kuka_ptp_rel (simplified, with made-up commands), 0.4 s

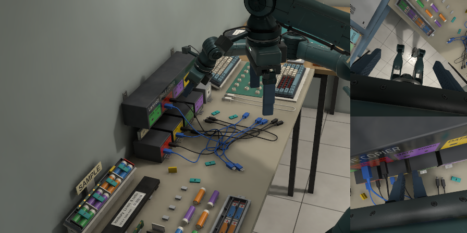R joints 82 64 -72 84 63 -79 48, 580 -474 179, 44 -24 -86, -48 -88 0, 17. L joints 148 10 -126 59 -32 105 -142, 454 102 465, 0 0 -100, 0 -100 0, 110. Torso joints 327. Base. Camera 650 893 915, -1 -85 -52, -100 6 -7

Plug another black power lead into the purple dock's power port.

R: PTP_REL {A1 -6.15, A2 11.68, A3 -4.51, A4 8.72, A5 0.38, A6 10.12, A7 3.39}
L: PTP_REL {A1 0.01, A2 -0.01, A3 0.00, A4 -0.07, A5 0.01, A6 0.06, A7 -0.03}
